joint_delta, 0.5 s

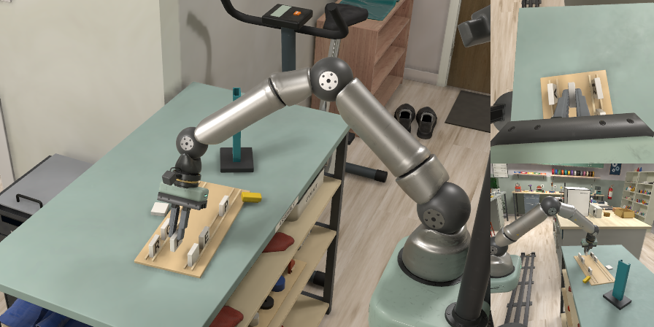R joints 10 47 30 85 7 49 -88, 621 194 75, -3 45 -89, 100 8 1, 11. Torso joints 522. Base. Camera -132 1418 1192, 36 -76 -54, -90 -43 1

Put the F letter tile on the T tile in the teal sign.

R495375420572510447681496 B500500500
